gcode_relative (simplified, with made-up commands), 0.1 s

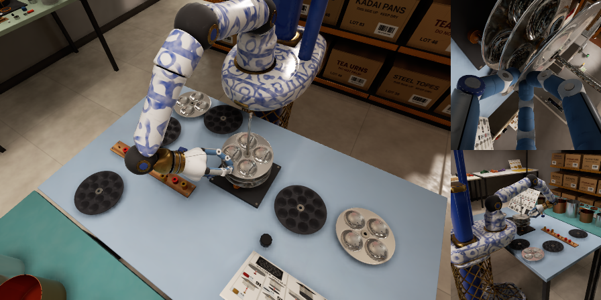R 480 137 914, -62 58 -52, -38 37 85, 4, tips 0 -16 147, 7 5 147, -5 3 147. Base. Camera 783 338 1515, -48 -33 -82, -53 85 -3

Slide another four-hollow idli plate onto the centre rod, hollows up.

G91 G1 X0.0 Y0.0 Z0.0 A0.0 B0.0 C0.0 S0.0
